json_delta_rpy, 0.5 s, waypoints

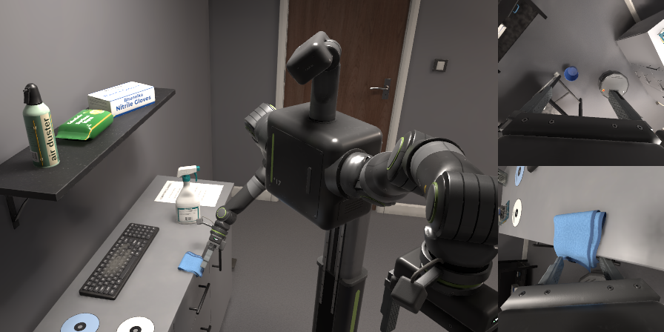R 209 -411 792, 64 23 -73, -39 -72 -57, 68. L 470 641 1478, 0 0 -100, 0 -100 0, 110. Camera 872 831 1920, -51 -73 -45, -82 57 2

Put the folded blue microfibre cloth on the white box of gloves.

{"right": {"position": {"x": -6.0, "y": 7.3, "z": 16.3}, "rotation": {"roll": -0.1, "pitch": 0.1, "yaw": 0.0}, "grip": 0.32}, "left": {"position": {"x": -0.3, "y": 0.2, "z": -0.1}, "rotation": {"roll": 0.0, "pitch": -0.1, "yaw": 0.0}}}
